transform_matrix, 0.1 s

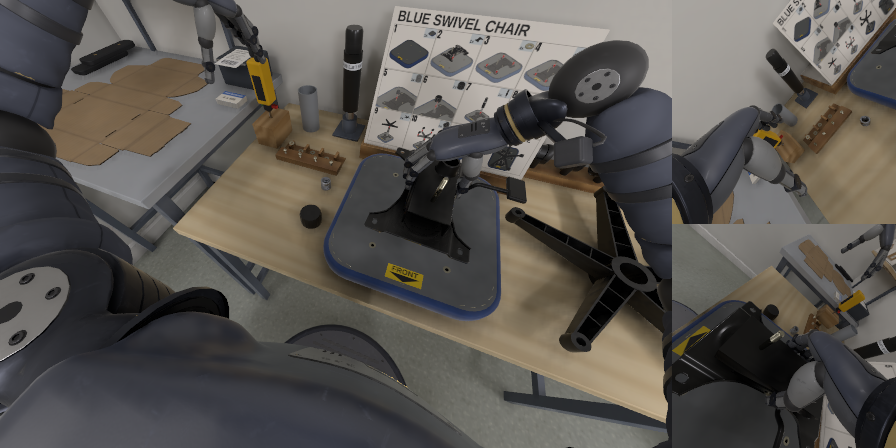R 457 -45 152, 0 0 -100, -3 100 0, 72, tips 15 5 125, 21 92 126, 4 92 126, -12 87 122, -27 89 109. L 513 386 274, 0 0 -100, -94 34 0, 96, tips 15 12 123, 21 -106 124, 4 -106 125, -13 -107 122, -28 -104 102. Base. Head 21 57. Camera 117 25 471, 51 20 -84, 36 -93 0
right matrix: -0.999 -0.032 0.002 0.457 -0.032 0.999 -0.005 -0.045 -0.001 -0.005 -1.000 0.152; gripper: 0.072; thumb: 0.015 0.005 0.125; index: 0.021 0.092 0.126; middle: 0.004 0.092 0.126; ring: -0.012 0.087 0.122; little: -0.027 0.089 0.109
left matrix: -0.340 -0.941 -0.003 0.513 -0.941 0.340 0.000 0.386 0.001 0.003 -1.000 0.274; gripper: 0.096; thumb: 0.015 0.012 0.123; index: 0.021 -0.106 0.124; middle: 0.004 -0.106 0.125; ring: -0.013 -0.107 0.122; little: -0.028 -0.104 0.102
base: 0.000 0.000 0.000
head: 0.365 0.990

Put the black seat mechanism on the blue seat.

right matrix: -0.999 -0.032 0.018 0.456 -0.032 0.999 -0.012 -0.047 -0.018 -0.013 -1.000 0.146; gripper: 0.057; thumb: 0.017 0.055 0.112; index: 0.020 0.063 0.124; middle: 0.005 0.076 0.124; ring: -0.012 0.081 0.122; little: -0.027 0.089 0.110
left matrix: -0.340 -0.941 -0.002 0.512 -0.941 0.340 0.000 0.386 0.001 0.002 -1.000 0.275
head: 0.362 0.989
